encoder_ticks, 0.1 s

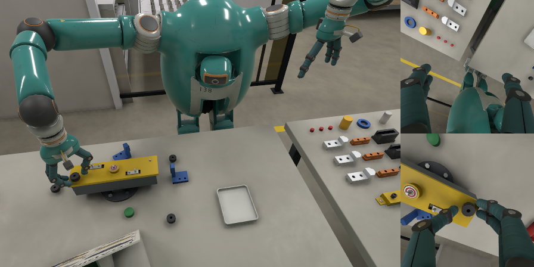R joints 73 96 -67 94 -79 80 -103, 434 -483 954, 0 0 -100, 49 -87 0, 32, tips 0 -25 145, 12 24 147, -12 24 147. L joints 110 95 -60 128 -55 102 -1, 300 270 1152, 1 0 -100, 42 -91 1, 126, tips 0 75 145, 12 -74 147, -12 -74 147. Torso joints 470. Base. Camera 918 -227 1548, -70 15 -70, 19 98 2
2877,3135,1283,3121,1145,2962,877,32,0,-25,145,12,24,147,-12,24,147,3296,3127,1360,3502,1422,3214,2031,126,0,75,145,12,-74,147,-12,-74,147,470,0,0,2048

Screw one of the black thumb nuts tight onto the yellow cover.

2862,3132,1301,3117,1142,2969,571,32,0,-25,145,12,24,147,-12,24,147,3296,3126,1360,3502,1421,3214,2031,126,0,75,145,12,-74,147,-12,-74,147,470,0,0,2048
